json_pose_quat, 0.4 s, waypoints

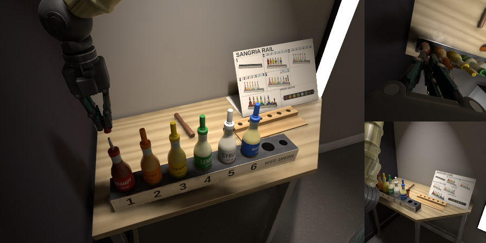R 679 226 315, 0 0 -100, -30 -96 0, 10. Camera 208 276 623, 68 -40 -61, -55 -84 -6
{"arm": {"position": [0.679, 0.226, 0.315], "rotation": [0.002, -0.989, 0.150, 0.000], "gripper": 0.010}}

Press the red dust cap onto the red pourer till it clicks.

{"arm": {"position": [0.674, 0.227, 0.311], "rotation": [-0.001, -0.989, 0.150, -0.004], "gripper": 0.000}}
